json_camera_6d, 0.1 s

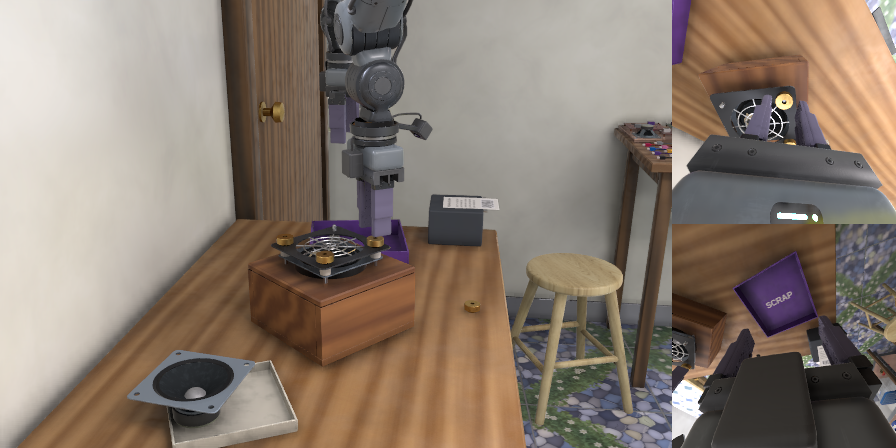R 18 -180 1325, 2 94 33, 26 -32 91, 94. L 58 -1 1022, 2 94 33, 39 30 -87, 35. Base. Camera 508, -2 -94 -33
{"right": {"position": [0.018, -0.180, 1.325], "rotation": [-0.965, -0.070, 0.251, 0.260, -0.320, 0.911], "gripper": 0.094}, "left": {"position": [0.058, -0.001, 1.022], "rotation": [0.922, -0.146, 0.357, 0.386, 0.296, -0.874], "gripper": 0.035}, "base": [0.000, 0.000, 0.000]}

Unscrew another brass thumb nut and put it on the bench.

{"right": {"position": [0.018, -0.180, 1.325], "rotation": [-0.965, -0.070, 0.251, 0.260, -0.320, 0.911], "gripper": 0.094}, "left": {"position": [0.059, 0.003, 1.023], "rotation": [0.919, -0.149, 0.365, 0.394, 0.295, -0.871], "gripper": 0.035}, "base": [0.000, 0.000, 0.000]}
